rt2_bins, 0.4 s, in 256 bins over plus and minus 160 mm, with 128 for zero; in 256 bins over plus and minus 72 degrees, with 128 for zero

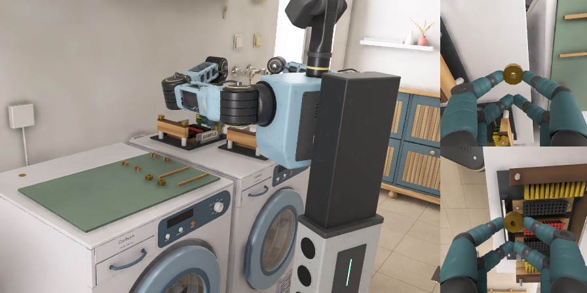R 537 -235 999, -1 0 -100, 92 39 -1, 20, tips 19 -18 130, 19 18 131, -19 5 126, -19 -6 126. L 534 43 999, 0 0 -100, -25 97 0, 21, tips 19 18 131, 19 -19 131, -19 -6 127, -19 6 127. Base. Camera -834 827 1420, 82 -49 -30, -50 -87 6

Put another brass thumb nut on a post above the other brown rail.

0 128 129 128 128 128 128 243 128 128 128 128 128 128 128 128 128 128 128 128 128 129 128 128 128 128 242 128 128 128 128 128 128 128 128 128 128 128 128 140 90 133
